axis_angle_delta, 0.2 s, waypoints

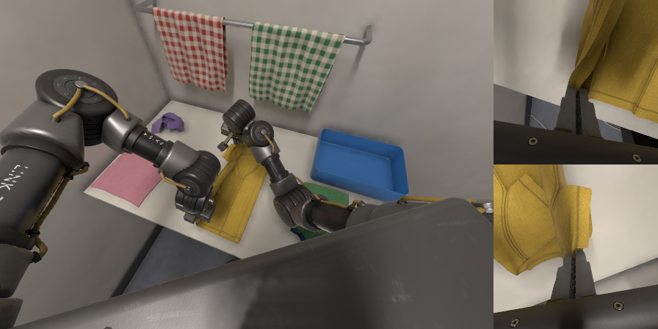R 598 -107 127, 37 -2 -93, 56 80 21, 3. L 364 94 66, 13 19 -97, -56 -79 -23, 3. Base. Head -15 56. Camera 119 -19 682, 54 -14 -83, -26 -97 0

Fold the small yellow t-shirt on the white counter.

right position: -1.2 -1.7 -1.0; rotation: 0.75 -0.66 0.00 1.1; gripper: 0.5
left position: -0.4 -0.5 -0.2; rotation: 0.97 -0.25 0.00 1.0; gripper: 0.4
base: 0.0 0.0 0.0
head: 0.1 0.0
